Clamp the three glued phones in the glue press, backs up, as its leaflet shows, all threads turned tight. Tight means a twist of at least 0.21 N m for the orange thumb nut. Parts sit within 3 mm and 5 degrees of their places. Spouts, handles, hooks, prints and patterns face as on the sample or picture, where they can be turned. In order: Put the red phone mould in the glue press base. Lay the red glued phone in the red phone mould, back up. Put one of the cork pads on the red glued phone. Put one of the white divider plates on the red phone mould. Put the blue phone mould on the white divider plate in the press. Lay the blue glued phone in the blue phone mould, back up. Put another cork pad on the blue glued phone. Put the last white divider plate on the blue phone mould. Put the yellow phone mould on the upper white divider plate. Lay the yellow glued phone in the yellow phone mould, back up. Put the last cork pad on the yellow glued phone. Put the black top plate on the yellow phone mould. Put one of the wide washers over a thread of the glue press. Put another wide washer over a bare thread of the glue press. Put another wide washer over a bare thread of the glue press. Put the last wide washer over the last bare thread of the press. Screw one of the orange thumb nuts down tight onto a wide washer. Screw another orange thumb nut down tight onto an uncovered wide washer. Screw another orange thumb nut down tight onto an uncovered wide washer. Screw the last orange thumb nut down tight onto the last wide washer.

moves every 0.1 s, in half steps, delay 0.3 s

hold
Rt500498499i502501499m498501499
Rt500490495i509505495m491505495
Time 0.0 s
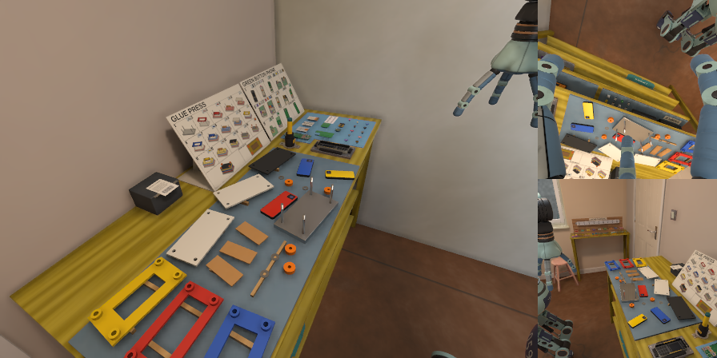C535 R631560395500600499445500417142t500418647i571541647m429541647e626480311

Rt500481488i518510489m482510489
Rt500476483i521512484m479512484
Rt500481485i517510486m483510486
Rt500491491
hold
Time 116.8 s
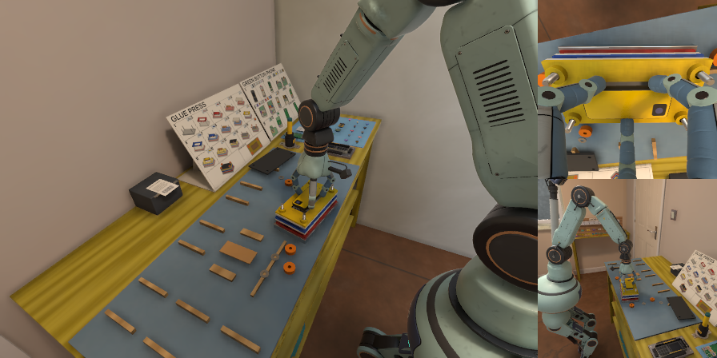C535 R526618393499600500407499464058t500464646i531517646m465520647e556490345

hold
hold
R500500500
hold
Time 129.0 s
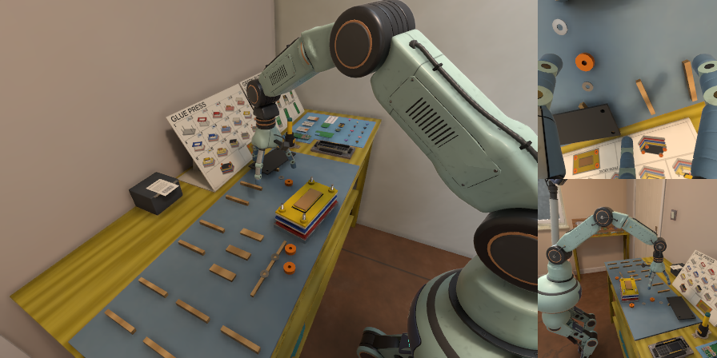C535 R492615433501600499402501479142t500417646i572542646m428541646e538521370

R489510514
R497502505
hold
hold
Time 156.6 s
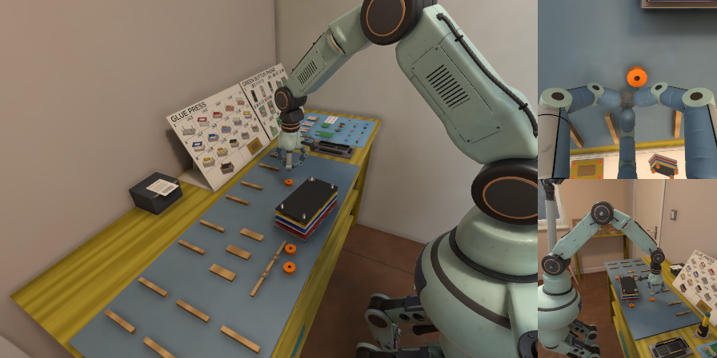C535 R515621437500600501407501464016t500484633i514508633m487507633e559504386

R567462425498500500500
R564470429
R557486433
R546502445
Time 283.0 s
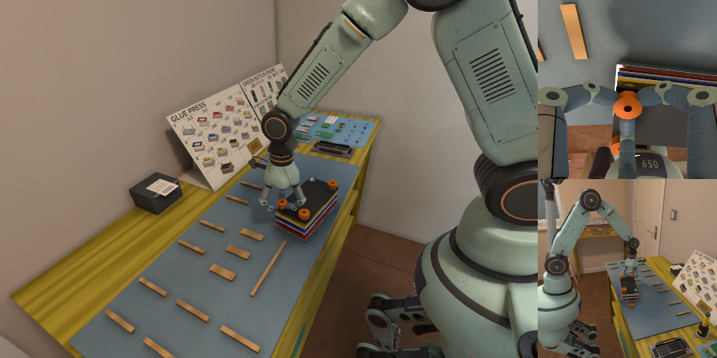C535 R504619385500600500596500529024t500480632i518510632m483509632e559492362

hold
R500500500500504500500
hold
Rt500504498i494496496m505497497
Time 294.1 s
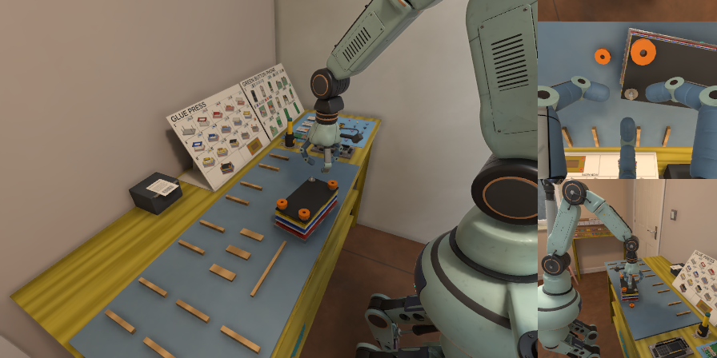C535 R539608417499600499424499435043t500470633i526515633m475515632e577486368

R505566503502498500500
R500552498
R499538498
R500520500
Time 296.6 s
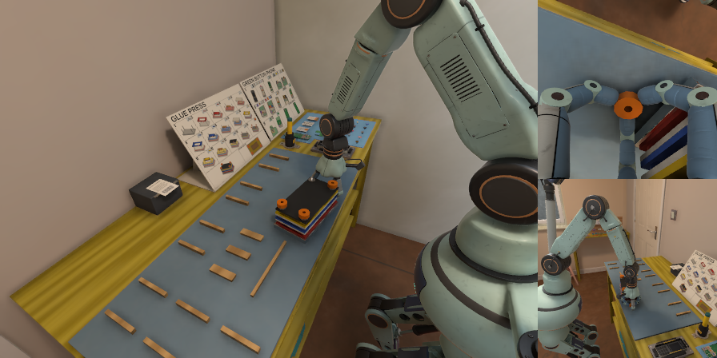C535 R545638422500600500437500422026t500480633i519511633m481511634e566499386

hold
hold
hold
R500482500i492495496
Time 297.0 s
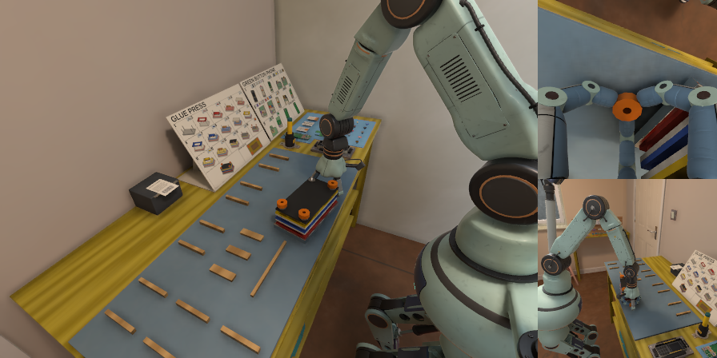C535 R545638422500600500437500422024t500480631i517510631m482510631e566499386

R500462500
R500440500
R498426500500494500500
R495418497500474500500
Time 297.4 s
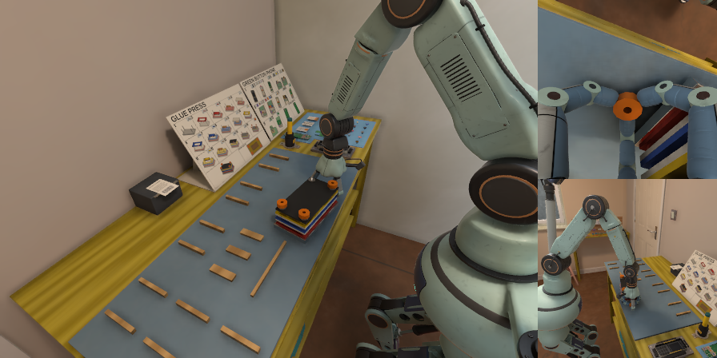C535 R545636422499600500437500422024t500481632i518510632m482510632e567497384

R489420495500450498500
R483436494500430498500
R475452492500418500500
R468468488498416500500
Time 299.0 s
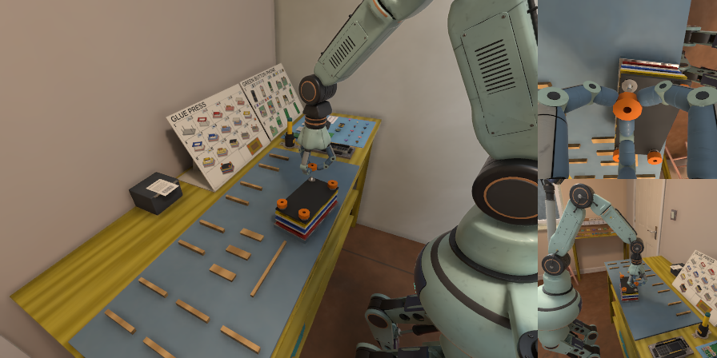C535 R529610416500600500546500411024t500481632i517510632m482510632e572488370

R500510498
R500510498
R500510498
R500510498i493494495
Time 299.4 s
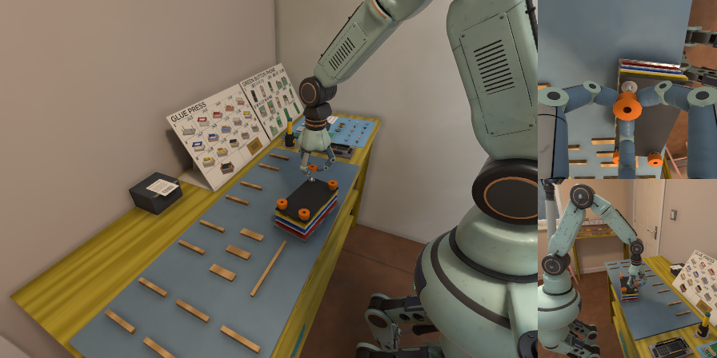C535 R529612416499600500546500411024t500481632i517510632m482510632e571488370

R500510498
R500510498
R500510498
R500510500
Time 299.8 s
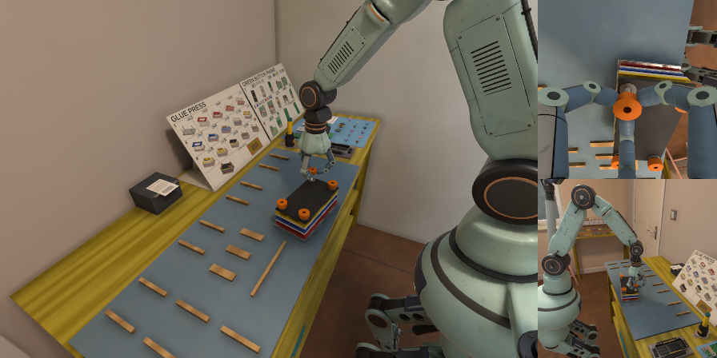C535 R529614416500600500546500411024t500481632i518509632m482510632e570489371

R500508500
R500506500
R500504500
R500504500
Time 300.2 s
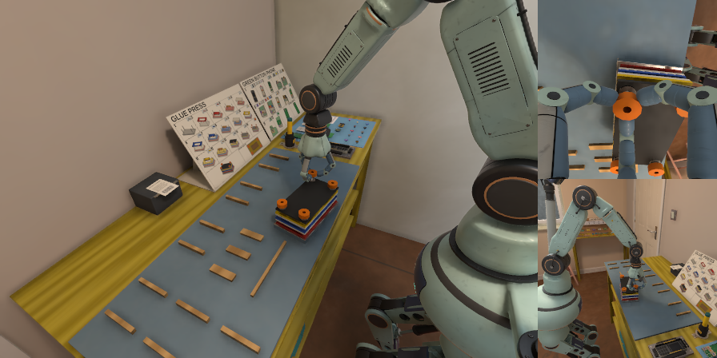C535 R529616415500600500546500411024t500480632i518509632m482509632e569490372

R500504500
R500504500
R500506500
hold
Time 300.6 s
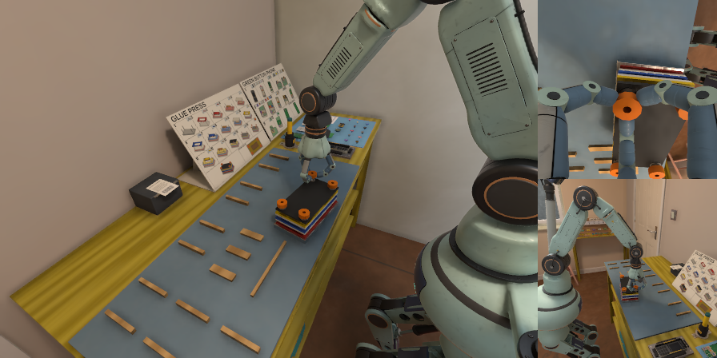C535 R529617415499600500546500411024t500480632i518509632m482509632e569491373

R500502500m506495496
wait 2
R500500500500516498500
R500500500500536500500
R500502500500566500500
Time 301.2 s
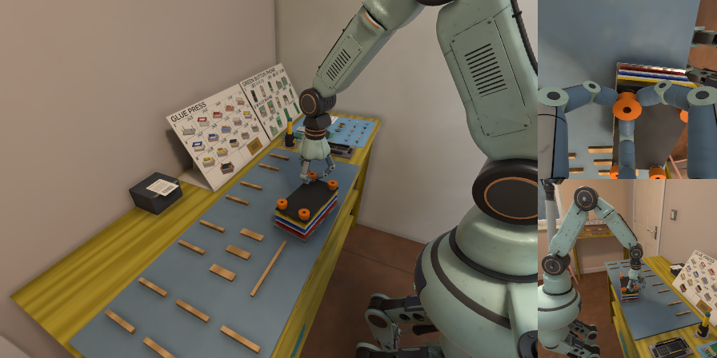C535 R529618415499600500546500411024t500480632i518509632m482509632e568491373

R502502500498592500500
R500500500498606500500
R500500500500608500500
R502502500500606502500
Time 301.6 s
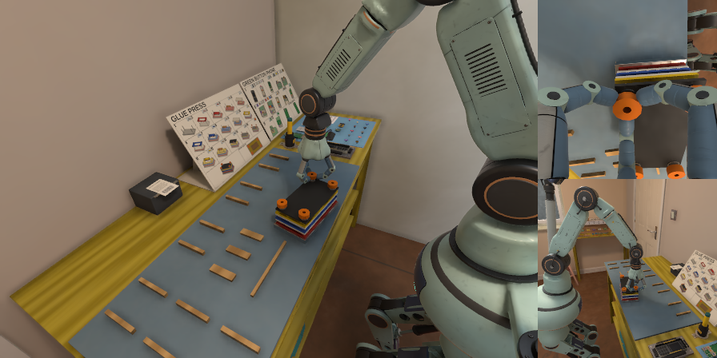C535 R529618415500600500520500402024t500480632i518509632m482509632e568491373

R500502500500608502500
R500500500498608500500
R500500500498608500500
R502502500500608502500
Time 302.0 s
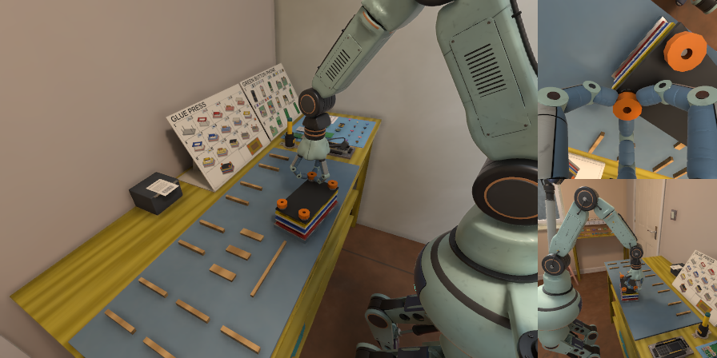C535 R529618415500600500435500424024t500481632i518509632m482509632e568491373

R502502499500608502500
R500500498498608500500
R500500500498608500500
R500502500500608502500
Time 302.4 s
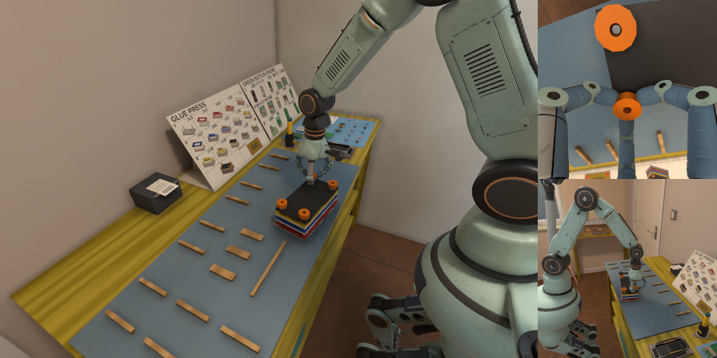C535 R529618416500600500401500485024t500481632i518509632m482509632e568491373

R500502498500610502500
R500500498500608500500
R500500500500606500500
R500500500500606502500
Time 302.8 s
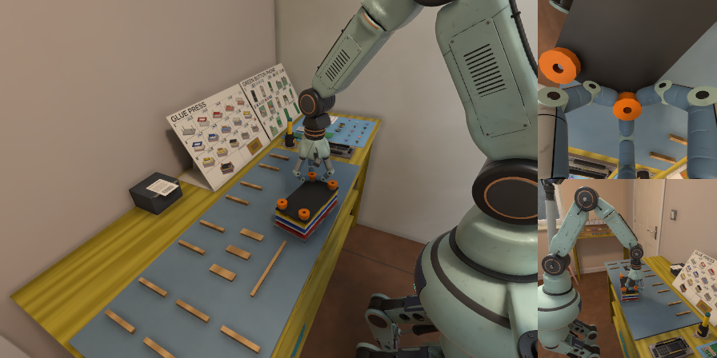C535 R529618416500600500421500561024t500481632i518509632m482509632e568491373

R500502500500610502500
R500502500498610500500
R500500500498608500500
R500500500500608500500
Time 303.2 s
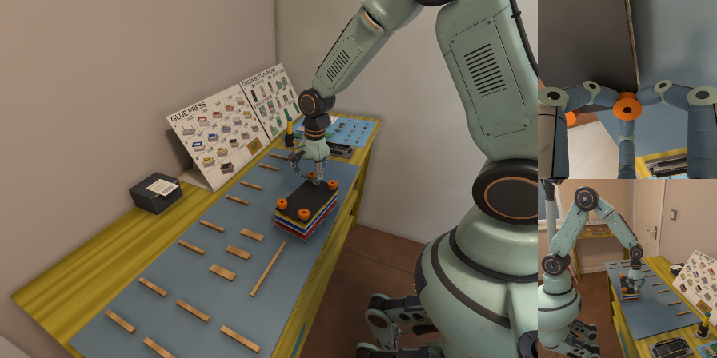C535 R529618415500600500500500600024t500481632i518509632m482509632e568491373

R500502500500608500500
R500502500500606500500
R500500500500606500500
R500500500500606500500
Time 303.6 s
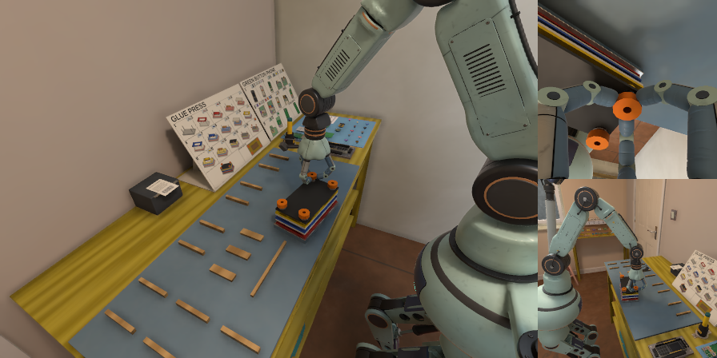C535 R529618415500600500566500575024t500481632i518509632m482509632e568491373

R500502500500608500500t500506496i492496495m506494497
R500502500500608500500
R500500500500602500500
R500500500500564500500
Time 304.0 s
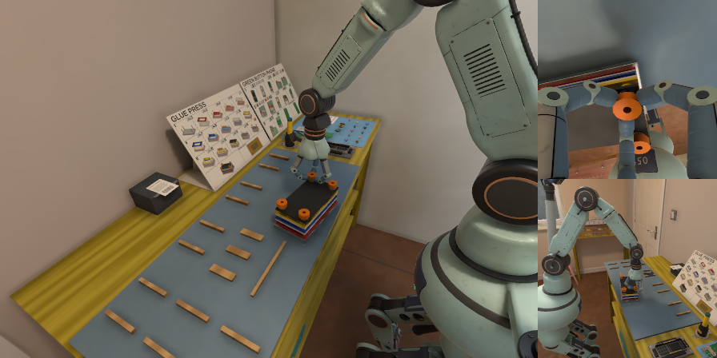C535 R529618415500600500600500504024t500480632i518509632m482509632e568491373

hold
hold
hold
R500502500500498500500t500503499i496498498m503497499
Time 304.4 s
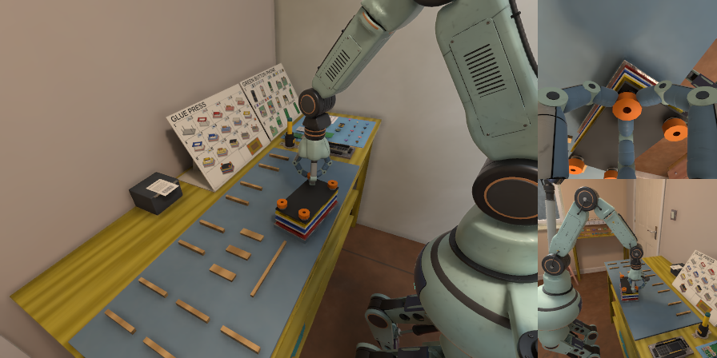C535 R529618415500600500580500441024t500480631i517509631m482509632e568491373

R500502500500492500500t500499500i499500500m501500500
R500500500500480500500t500498500i502501500m498501500
R500500500500464500500t500496500i503502500m497502500
R500502500500434500500m497502500
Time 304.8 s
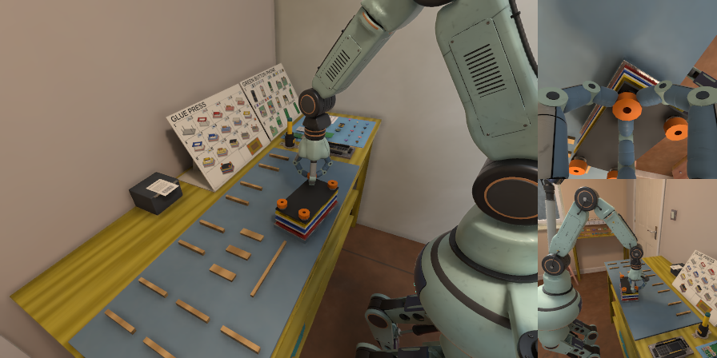C535 R529618415500600500581500442025t500480632i518510632m481509632e568491373

R500502500502406500500
R500500500502394500500i501500500m499501500
R500498500500392500500t500499500i501501500m500501500
R500500500500390500500t500499501i501501501m500501500
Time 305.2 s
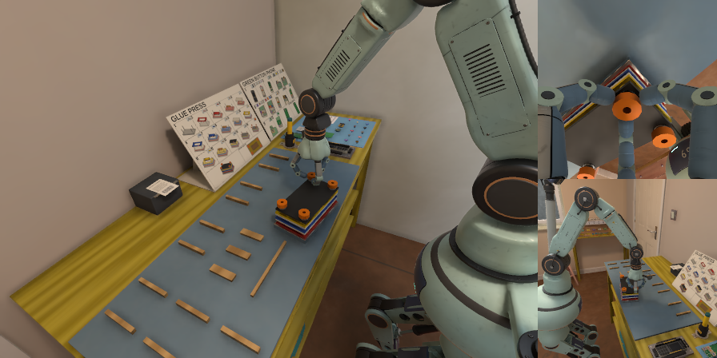C535 R529619415500600500599500485032t500476632i520512632m478511632e568491373

R500500500500392500500m500501500
R500500500502392499500
R500500500502390500500m500501500
R500500500500390500500
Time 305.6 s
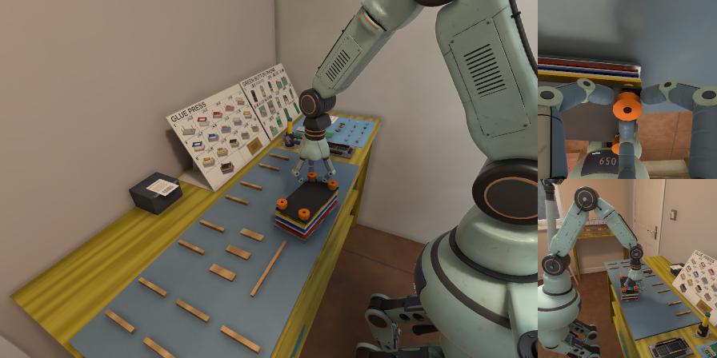C535 R529619415500600500579500562034t500475632i521512632m478512632e568491373

R500500500500392500500
R500500500500392500500
R500500500500392498500
R500500500502390499500
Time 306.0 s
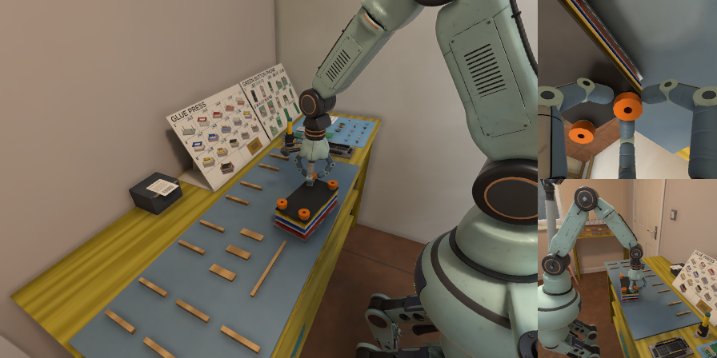C535 R529618415500600500518500598034t500475633i522513633m478512632e568491373

R500500500502390500500
R500498500500390500500
R500498500500392500500
R500500500500392500500
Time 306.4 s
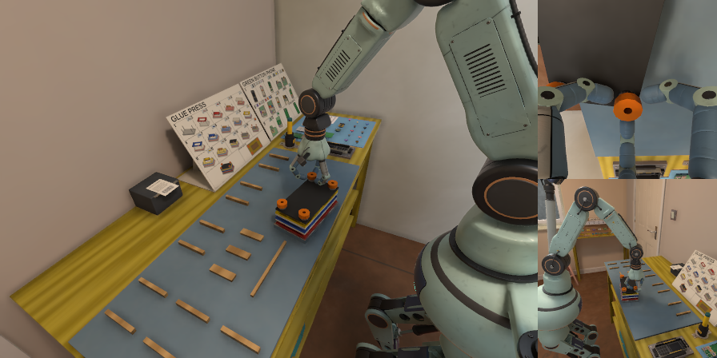C535 R529619415500600500433500574034t500475633i522513633m478513632e568491373

R500500500500392498500
R500500500502392499500
R500500500502392500500
R500500500500390500500
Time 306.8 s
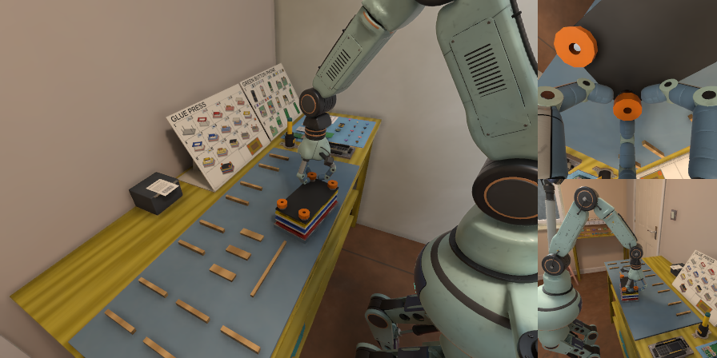C535 R529618415500600500400500501034t500475633i522513633m478513632e568491373

R500500500500390500500
R500500500500392498500
R500500500502390499500
R500500500502392500500
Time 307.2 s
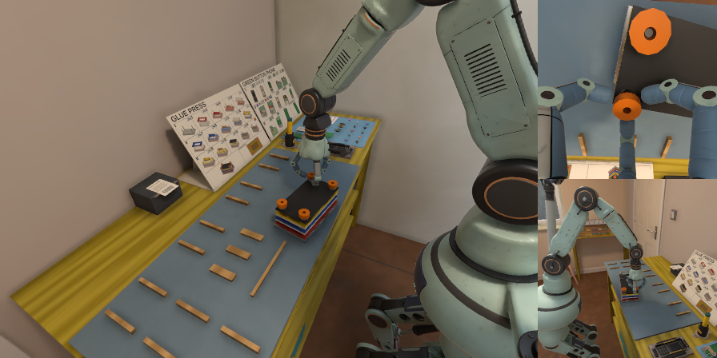C535 R529618415500600500424500435034t500475633i522513633m478513632e568491373

R500500500500390500500
R500500500500390500500
R500500500500400500500
R500500500500438500500
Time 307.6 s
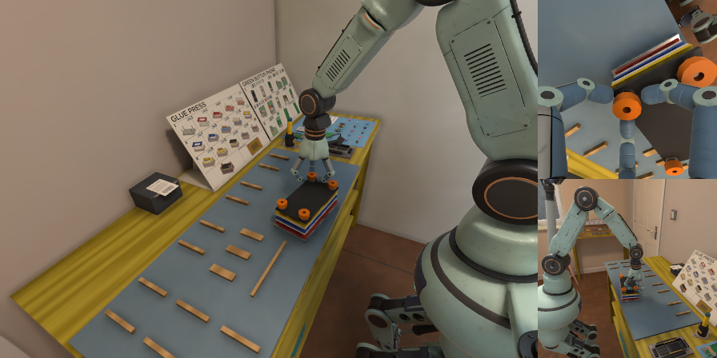C535 R529618415500600500495500400034t500475633i522513633m478513632e568491373

R500500500500476500500
hold
hold
R500500500500504500500t500505500i496497500m504498500
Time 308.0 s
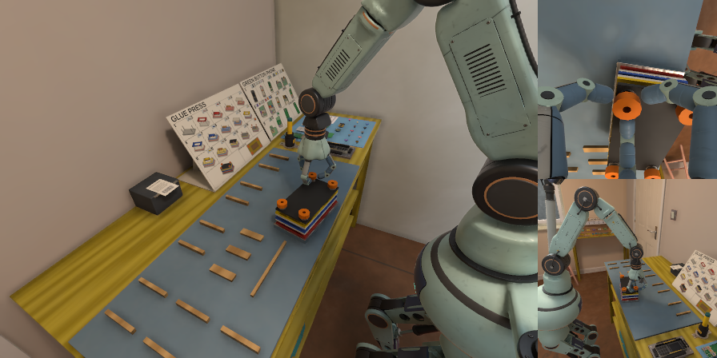C535 R529618415500600499551500414034t500475633i522513633m478513632e568491373

R500500500500508500500
R500500500500520500500t500505500i496497500m504498500
R500500500500536500500t500499500i495498500m504498500
R500500500500566500500i500500499m504498500
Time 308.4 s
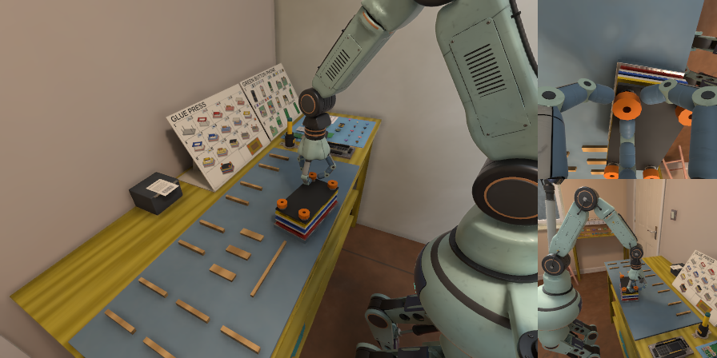C535 R529618415500600500551500414030t500477633i520511633m480512632e568491373

R500500500500594500500t500501499i497500498m501499499
R500500500500606500500t500504497i494498496m505497496
R500500500500610500500t500507496i490496494m508494494
R500500500500608500500i490495494
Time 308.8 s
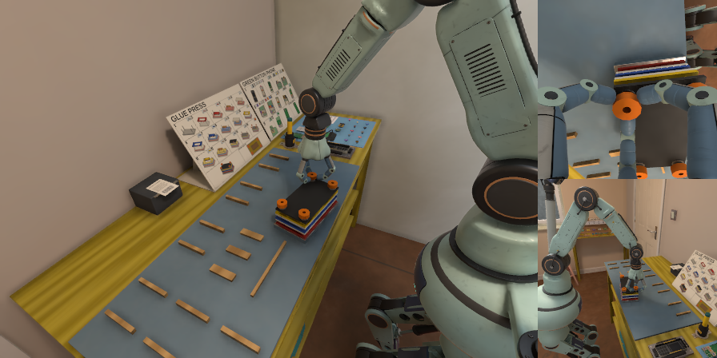C535 R529618415500600500515500401027t500477633i519509633m483511633e568491373

R500500502498608501500i491496495
R500498502498608501500
R500498502500608500500
R502500500500608500500
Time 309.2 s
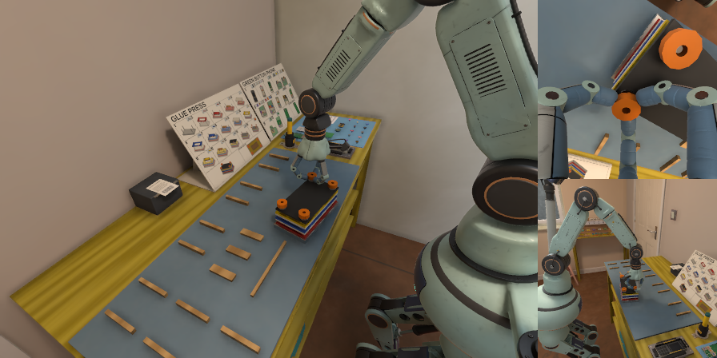C535 R529618415500600500438500422024t500480632i517509632m484511632e568491373

R502500500498610500500
R502498500498610500500
R502498500500610500500
R502500500500608502500
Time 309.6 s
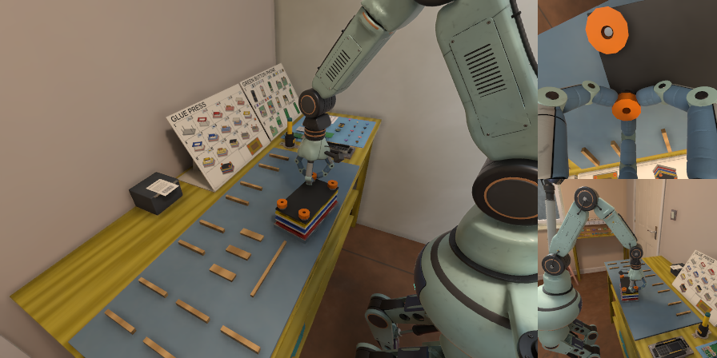C535 R529619415500600500400500502024t500480631i517509632m484511632e568491373

R502500500500610502500
R502498500498610500500
R502498499498608500500
R502500499500610502500
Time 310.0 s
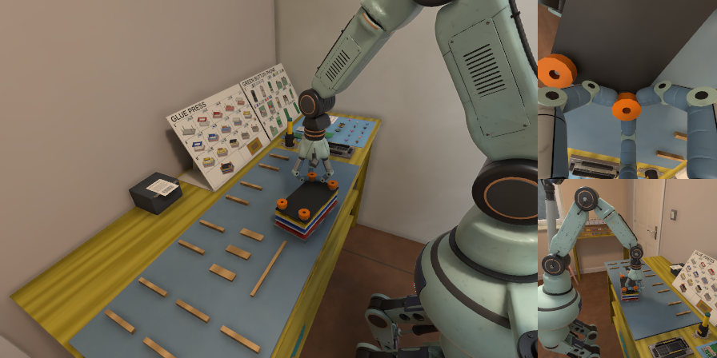C535 R529619416500600500434500575024t500480631i517509632m484511632e568491373

R502500499500608502500
R502498499500608500500
R502500499498610500500
R500500498500610500500
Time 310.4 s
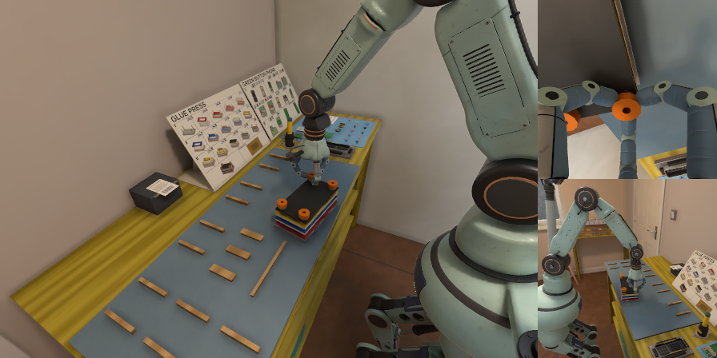C535 R529619416500600500499500600024t500480631i517509632m484511632e568491373

R500498498500608500500
R500500498500608502500
R500500498500610502500
R500498498500610500500
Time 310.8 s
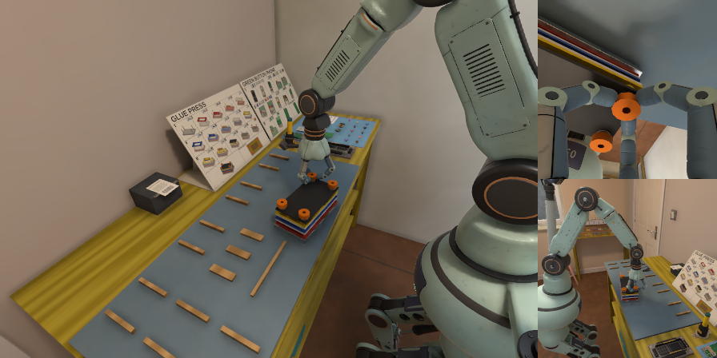C535 R529619416500600500573499569024t500480631i517509632m484511632e568491373

R500500498498608500500
R499500498498608500500
R499498498500602500500
R498500500500564500500
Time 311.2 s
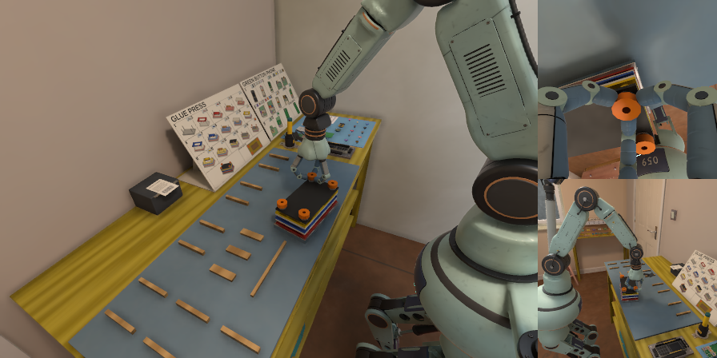C535 R529619416500600500600500494024t500480632i517509632m484511632e568491373

hold
hold
hold
R498498500500496500500t500502499i495498497m504497498
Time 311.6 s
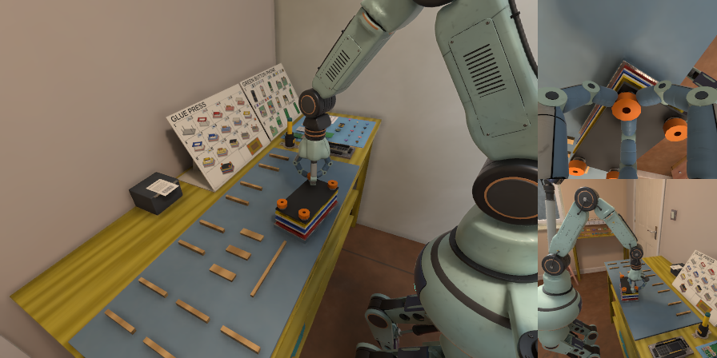C535 R529619415500600500579500439024t500480631i517509632m484511632e568491373

R498498500500492500500t500499500i499500500m501500500
R498500500500480500500t500498500i502501500m498501500
R500500500502462500500t500496500i503502500m496502500
R500500500502432500500
R500500500500406500500
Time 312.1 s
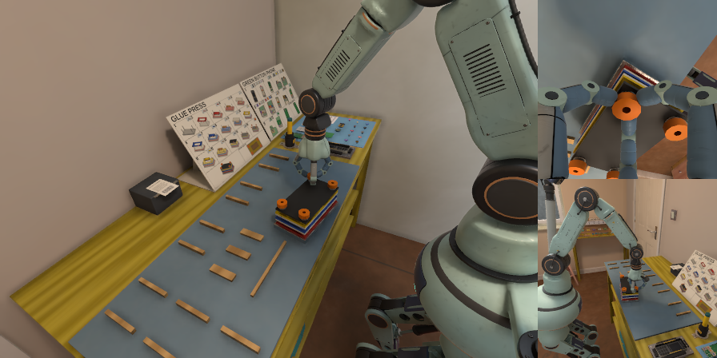C535 R529619415500600500581500441025t500479632i518510632m484511632e568491373

R500500500500394500500i502501500m498500500
R500500500500392500500
R500500500500392498500t500499501m498500500
R500500500502392499500
